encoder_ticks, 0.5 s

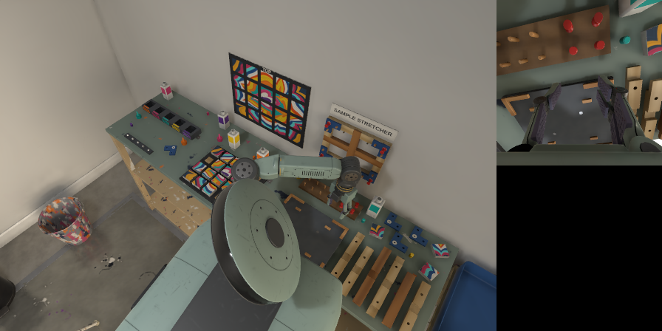R joints -52 109 80 115 68 91 -45, 644 -64 82, -1 0 -100, -33 -94 0, 62. Torso joints 607. Base. Camera -84 -145 1162, 52 36 -77, 53 -85 -4
1455,3290,2957,3355,2823,3084,1531,62,607,0,0,2048

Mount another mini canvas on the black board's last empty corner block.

1685,3298,3002,3239,2835,3079,1230,62,607,0,0,2048
